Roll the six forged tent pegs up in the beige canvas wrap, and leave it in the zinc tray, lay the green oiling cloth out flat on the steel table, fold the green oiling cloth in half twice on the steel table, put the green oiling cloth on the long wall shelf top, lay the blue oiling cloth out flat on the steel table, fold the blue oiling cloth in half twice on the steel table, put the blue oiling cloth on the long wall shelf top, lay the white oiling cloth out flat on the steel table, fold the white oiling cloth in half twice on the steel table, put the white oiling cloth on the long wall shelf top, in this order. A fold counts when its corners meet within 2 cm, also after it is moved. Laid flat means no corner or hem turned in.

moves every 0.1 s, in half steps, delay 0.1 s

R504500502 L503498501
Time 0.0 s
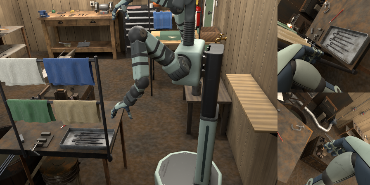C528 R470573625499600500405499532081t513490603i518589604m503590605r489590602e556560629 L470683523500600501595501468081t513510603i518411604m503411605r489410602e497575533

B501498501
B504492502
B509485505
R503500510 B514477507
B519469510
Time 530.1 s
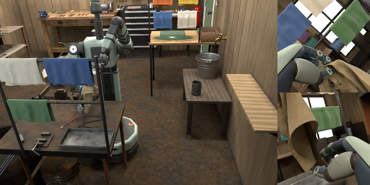C528 R399718597537520409420458458013t513528603i518552605m504555605r489552602e358718697 L412669597475584452527554580000t517464603i524453606m503451605r489457603e459591679

Rt501510497i500494498m500496499r500497500
Rt500500501i500498500m500497500r500499500
Rt500502500i500498500m500499500r500498500
Rt501511496i499493498m500497499r500497500
Rt502520491i499487495m500494497r500496500
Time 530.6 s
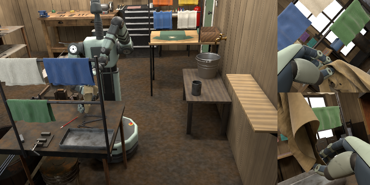C528 R399718597537520409420458458007t513531603i518549605m504552605r489550602e358718697 L412669597475584452527554580000t517464603i524453606m503451605r489457603e459591679

Rt502518492m500494498
Rt503520490i500487495m500494498r500498500
Rt503521489i500486494m500494498r500498500
Rt503522488i499485493m500493497
Ri497485493r500498500
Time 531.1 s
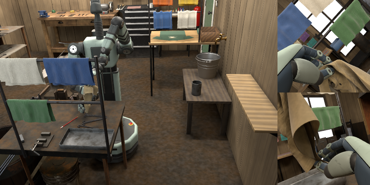C528 R399718597537520409420458458000t515536602i520547604m503549604r489546602e358718697 L412669597475584452527554580000t517464603i524453606m503451605r489457603e459591679

hold
Rm501493497
Ri497484493
Rt502523488
Rr500499500
Rm500493497
Rt502523487m500492497
Ri497483492
Rr500499500
Rt502524487
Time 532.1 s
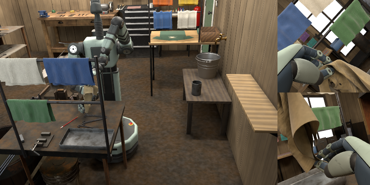C528 R399718597537520409420458458000t514537603i519547605m503548604r489543602e358718697 L412669597475584452527554580000t517464603i524453606m503451605r489457603e459591679

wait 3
R498498501i497482492m501491496
hold
hold
Rr500499500
hold
Lt500476488i493517493
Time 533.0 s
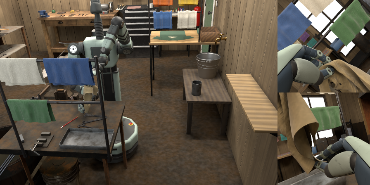C528 R398718597537520409420458458000t513537603i517547605m503548604r489542602e358718697 L412669597475584452527554580000t517464603i524453606m503451605r489457603e459591679

R499498503499498503500 L499502503t500475487i493517492m501510496
R497500502501496506500 L498504504502500499500i496519491r501501499
R490502503503494510500 L493512504t503475486i503521491m501509496
R486502503505492513500 L489518504504502500500r500501500
R484504504505490518500e459496505 L489526504506502499500r500501500
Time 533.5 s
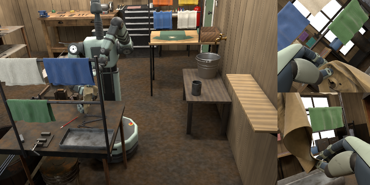C528 R397719597539525411424454454000t513537603i517547605m503548604r489541602e352717697 L410672598475585454527552581000t514463603i515451606m503452605r490458602e457592678

R481504504506488519500 L490528506
R483506503507486521500 L491532505504500500500
R483506503506486522500 L493532504506502499500
R488506502506486522500 L497532502506502499500
R489504501508486523500 L499532503506502499500
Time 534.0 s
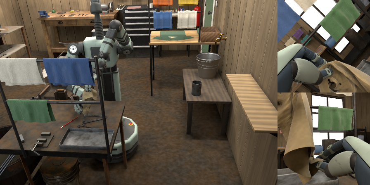C528 R392721598543538418441444442000t513537603i517547605m503548604r489541602e339714697 L408681598476588459529547583000t514463603i515451606m503452605r490459602e455596673

R492504502508486523500 L501534502506500499500
R492506502507486521500 L503536501507500496500
R491506500506488519500t503524487i499482492m501493497 L505538502507502496500
R494506501507488521500e471484498 L506538503508502498500
R496506500506486522500 L509536500507502501500
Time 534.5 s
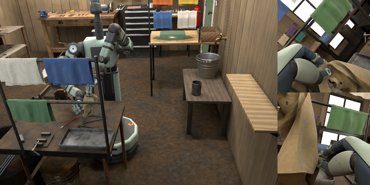C528 R390723598544551426458439433000t514539602i519547606m503546604r489541602e330710696 L408690598478591464531541586000t514463603i515451606m503453605r490459602e454600670

R497506502506486522500i497482491m500493497 L511532499506502499500
R498504501506488519500i496484492r500499500 L512530500508502498500
R501504502506488519500 L513526502508502498500
R503502501505490518500i498483492 L517522502506502499500
R503502501506490515500 L524518498506500499500
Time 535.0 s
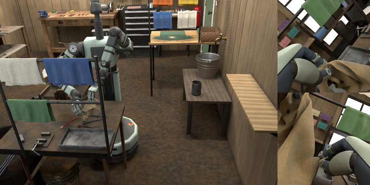C528 R389725598541563434478437426000t511543600i519545605m503544604r489541602e323705694 L411699598479593471533535588000t514463603i515451606m503453605r490459602e455605665

R503502501505490513500 L531518498506500499500
R504502502503492514500 L536518498506502499500
R505500502503492514500 L536516498506502499500
R507502501505492513500 L540514498505500497500
R505502502505490513500 L538514499505502497500
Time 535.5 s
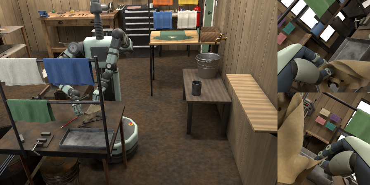C528 R390727598537572441494439421000t511544600i519544605m503544604r489541602e319700691 L420705597480595477534529589000t514463603i515451606m503453605r490459602e461608662

R505502502504490516500 L537516497506502499500
R504502500503492514500 L533518497506502499500
R504502500504494511500e502496495 L531520498506500499500
R505502502503494510500 L530524499506500499500
R508500502502494508500 L527524499506502499500
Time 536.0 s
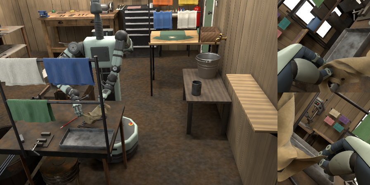C528 R391728598532578447507442419000t511544600i519544605m503544604r489541602e318697690 L429710596481597483536523590000t514463603i515451606m503453605r490459602e466611660

R508502502502496508500 L527524499508502498500
R507502501502496508500 L527524499508502498500
R510502501502496508500 L527528499506502499500
R510502501502496508500 L524528498506500499500
R510502501502494508500 L522530499506500499500
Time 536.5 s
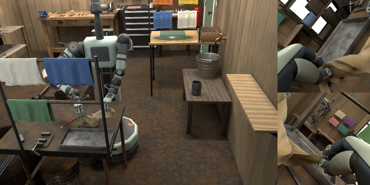C528 R392729598529581449513444418000t511544600i519544605m503544604r489541602e319697688 L435717595482598489538517591000t514463603i515451606m503453605r490459602e470615657

R507502501502494508500 L521528500505502497500
R507502501504496507500 L519530501507502496500
R507502501503498505500 L515530498508502498500
R507502501 L513530499506500499500
R507504501 L513530499506500499500
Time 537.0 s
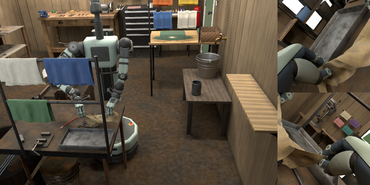C528 R394730597526584452519447417000t511544600i519544605m503544604r489541602e319695685 L440726594485599495539510591000t514463603i515451606m503453605r490459602e471622654

R505504502 L513532499506502499500
R505504502 L512534500506502499500
R505504502 L510534501506502499500
R505504502 L507534501505502497500
R505504502 L507532501505500497500
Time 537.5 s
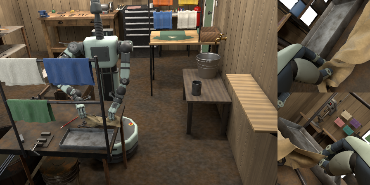C528 R396731597526584452519447417000t511544600i519544605m503544604r489541602e321696685 L443735594486599502541504591000t514463603i515451606m503453605r490459602e472629652

R505502502 L505528502506500499500
R504502502 L503520501
L501512502
L501506502
hold
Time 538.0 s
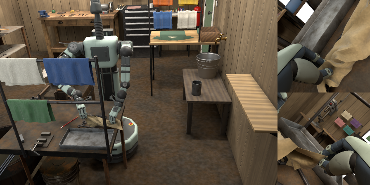C528 R397732597526584452519447417000t511544600i519544605m503544604r489541602e322697685 L444741594487599505541501591000t514463603i515451606m503453605r490459602e472636650

hold
hold
hold
hold
hold
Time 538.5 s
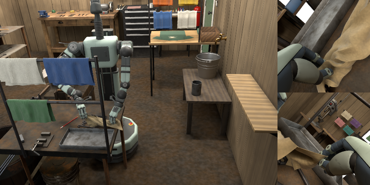C528 R397732597526584452519447417000t511544600i519544605m503544604r489541602e322697685 L444741594487599505541501591000t514463603i515451606m503453605r490459602e472636650

Lt502478489i501519492m501508497r500499500
Lt500489495i502512495m501505498r500497500
Lt498504500i500501498m500499499r500492500
Lt496508501i498498499m500497500r500492500
Lt497509502m500497500r500494500
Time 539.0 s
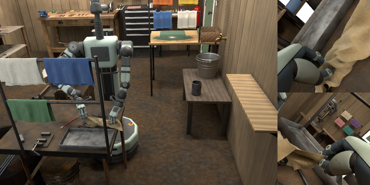C528 R397732597526584452519447417000t511544600i519544605m503544604r489541602e322697685 L444741594487599505541501591003t514467603i518452605m503451605r490452602e472636650

Lt498506501m500499500r500498500
Lt500505500i500497500m500497500r500496500
Lt500502500i500497500
hold
hold
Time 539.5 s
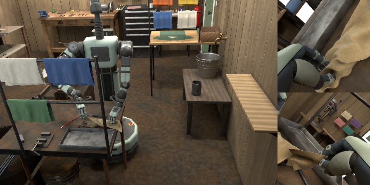C528 R397732597526584452519447417000t511544600i519544605m503544604r489541602e322697685 L444741594487599505541501591015t512474604i518447605m503447605r490447602e472636650

Lt500502500i500497500m500497500r500497500
hold
Lt500502500m500498500
Li499500500m500501500r500501500
Lt500503500i500498500m500498500r500498500
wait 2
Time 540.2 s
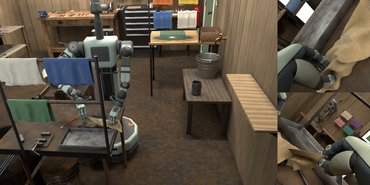C528 R397732597526584452519447417000t511544600i519544605m503544604r489541602e322697685 L444741594487599505541501591021t512477605i517444605m503444605r490444602e472636650

Lt501500500
Lt501503500i500497500m500497500r500497500
Lt500503500
hold
Lt500501500i499500500m501500500r500501500
L501496502t500503500i500497500m500497500r500498500
L501494502t500501500i500500501m500499500r500499500
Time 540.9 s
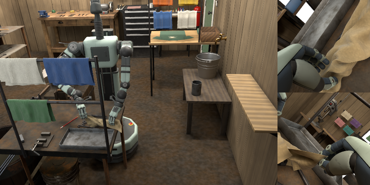C528 R397732597526584452519447417000t511544600i519544605m503544604r489541602e322697685 L444741594487599505541501591029t513481605i518440605m503440605r490440602e472636650

L501488502t500503500i500497500m500497500r500496500
L502482503t501500500i500499500m500499500r500499500
L504478502t500503500i500497500m500497500r500497500
L505474502t500501500i500499500m500499500r500499500
L505474502500502500500t500503500i500497500m500497500r500497500
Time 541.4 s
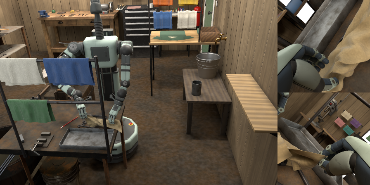C528 R397732597526584452519447417000t511544600i519544605m503544604r489541602e322697685 L444738594487599505541501591034t513484604i517437606m503437605r489437602e473633651

L505476502500504500500t500501500i500498500m500498500r500498500
L509476504497506502500t500503500i500497500m500498500r500497500
L512478509495512503500t500501500i500499500r500499500
L517478513493514504500t500504500i500498500m500498500r500498500
L522478518493516504500t500501500i500500499m500499500r500499500
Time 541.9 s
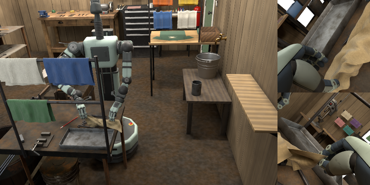C528 R397732597526584452519447417000t511544600i519544605m503544604r489541602e322697685 L446732594486599503546503589040t513486604i518434606m503434605r489433602e475628652

L526478522491516505500t500503500i500497500m500497500r500497500
L530478524491516505500t500501500i500499500m500500499r500501500
L530480524494514506500t500503500i500497500m500497500r500497500
L527482524496512505500t500503500
L521488520497510502500i500498500
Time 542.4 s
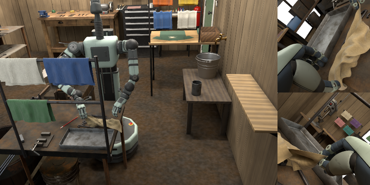C528 R397732597526584452519447417000t511544600i519544605m503544604r489541602e322697685 L454726600482598498558512580047t512490605i518431605m503431605r489431602e485624655

L512492514497506502500
L506494506498504501500
L504496502
hold
L499498503
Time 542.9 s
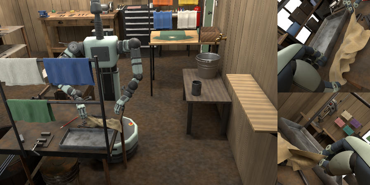C528 R397732597526584452519447417000t511544600i519544605m503544604r489541602e322697685 L456724602481598498561514578050t512492605i518430605m503430605r489429602e487624656

hold
Re499492489
Re492472474
Re489456465
Re493452463
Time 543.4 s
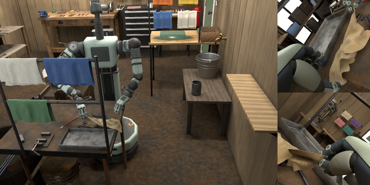C528 R397732597526584452520447418000t511544600i519544605m503544604r489541602e320692680 L456724602481598498561514578050t512492605i518430605m503430605r489429602e487623656

Re495452464
Re500452463
Re503452464
R501500502e507450464
Re513448463
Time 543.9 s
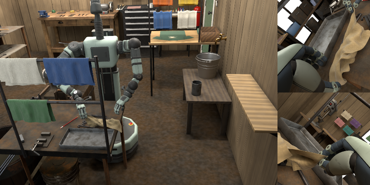C528 R397732597526584452519447418000t511544600i519544605m503544604r489541602e320679671 L456724602481598498561514578050t512492605i518430605m503430605r489429602e487623656

Re515450466
Re520448466
Re524448466
R499500503e528450468
Re532450471
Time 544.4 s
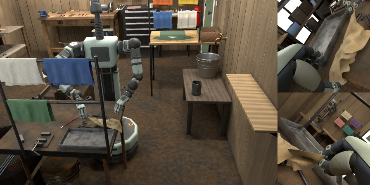C528 R397732597526584452519446418000t511544600i519544605m503544604r489541602e324668664 L456724602481598498561514578050t512492605i518430605m503430605r489429602e487623656

Re539448471
Re543450474
R499498503501500502500e547452473
R499500503e554454474
Re561454474
